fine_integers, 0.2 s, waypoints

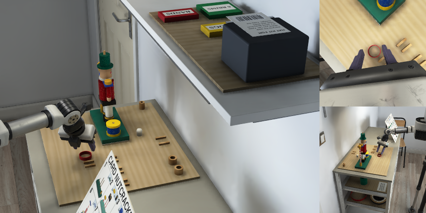R 597 -152 55, 26 42 -87, 86 -52 0, 52. Base. Camera 351 -1685 1044, 28 83 -48, 95 -32 -1
59673,-15196,5494,-24521,-13825,-6498,5227,0,0,0

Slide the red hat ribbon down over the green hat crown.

59673,-15196,4094,-24523,-13824,-6495,5228,11,-4,0
